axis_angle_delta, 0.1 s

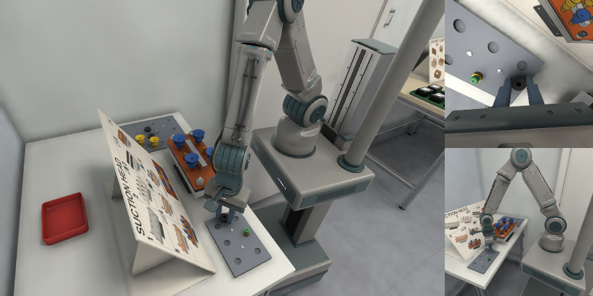R 400 202 26, 0 0 -100, 73 -68 0, 26. Base. Camera 586 590 621, -30 -72 -63, -94 33 7

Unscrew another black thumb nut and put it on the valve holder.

position: 0.0 0.0 -0.1; gripper: 3.8
base: 0.0 0.0 0.0
